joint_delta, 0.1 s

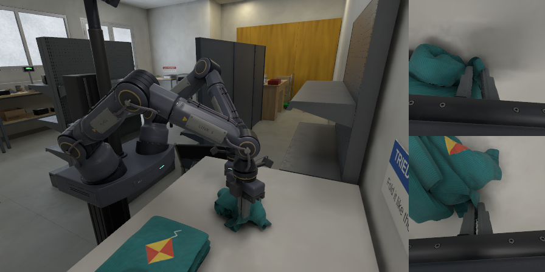R joints -11 61 0 61 -21 63 -41, 612 -98 862, 0 1 -100, 89 -46 0, 3. L joints -9 55 6 87 -33 48 37, 518 84 821, 0 -1 -100, 1 100 -1, 13. Torso joints 503. Base. Camera 770 -631 1302, -44 83 -33, 89 46 -3

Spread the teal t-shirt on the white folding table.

R500500500500500500500502 L495503496499497501505497 B500500500
